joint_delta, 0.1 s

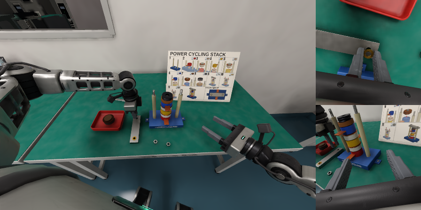R joints 45 69 -84 121 -107 -12 -16, 411 -108 130, 57 81 -17, 82 -57 0, 68. L joints 78 55 -95 106 79 -78 -18, 419 246 53, 0 0 -100, 94 34 0, 19. Torso joints 416. Base. Head 17 46. Camera 117 24 490, 66 21 -72, 30 -95 0

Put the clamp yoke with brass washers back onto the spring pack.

L495496498496496505501481 B500500500 E499499
